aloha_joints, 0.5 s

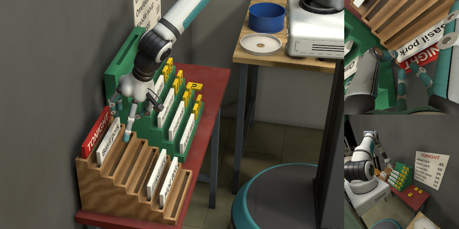R joints -46 55 70 -27 44 69, 622 462 243, 38 -6 -92, 92 -9 38, 36, tips 0 -26 147, 110 -36 132, 15 21 147, -15 21 147, -113 -37 129. Torso joints 780. Base. Camera 287 1773 1191, 12 -81 -58, -99 -14 -1
[-0.794, 0.957, 1.226, -0.463, 0.774, 1.203, 0.23, 0.000, -0.026, 0.147, 0.110, -0.036, 0.132, 0.015, 0.021, 0.147, -0.015, 0.021, 0.147, -0.113, -0.037, 0.129, 0.780, 0.000, 0.000, 0.000]

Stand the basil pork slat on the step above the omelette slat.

[-0.815, 1.185, 0.841, -0.391, 0.910, 1.130, 0.23, 0.000, -0.026, 0.147, 0.113, -0.037, 0.129, 0.015, 0.021, 0.147, -0.015, 0.021, 0.147, -0.112, -0.036, 0.130, 0.780, 0.000, 0.000, 0.000]
